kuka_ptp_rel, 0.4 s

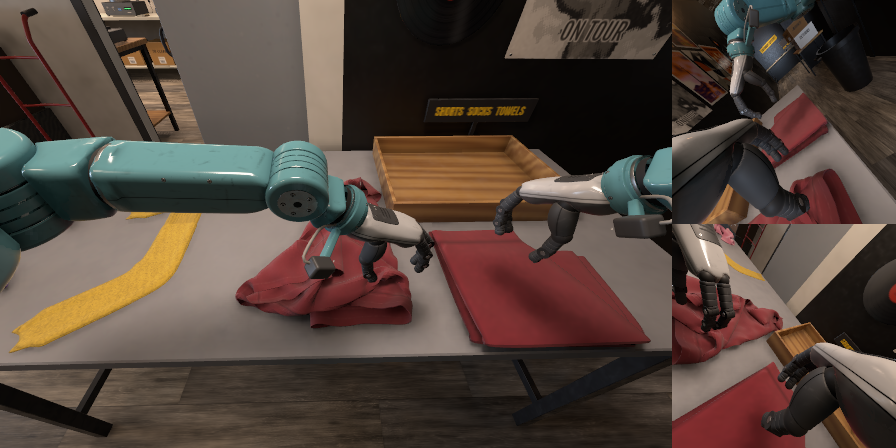R joints 108 78 -84 128 79 -67 33, 473 -288 980, 0 0 -100, 94 33 0, 46, tips 15 16 125, 21 77 126, 4 77 125. L joints 106 20 -95 106 84 -39 13, 446 -95 940, 3 -17 -99, -20 96 -17, 60, tips 15 -9 124, 21 -84 125, 4 -84 125. Torso joints 219. Base. Head 0 43. Camera 189 0 1278, 73 0 -68, 0 -100 0

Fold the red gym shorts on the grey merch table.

R: PTP_REL {A1 -0.03, A2 0.03, A3 -0.02, A4 -0.05, A5 0.02, A6 0.05, A7 -0.08}
R: GRIP(46.0)
L: PTP_REL {A1 -0.20, A2 -2.18, A3 -0.23, A4 -2.26, A5 2.09, A6 -1.33, A7 -2.85}
L: GRIP(47.1)
L: SET_thumb({thumb_x 0.0, thumb_y -9.9, thumb_z -0.8})
L: SET_index({index_x 0.0, index_y 7.8, index_z 0.0})
L: SET_middle({middle_x -0.3, middle_y 9.0, middle_z -0.4})
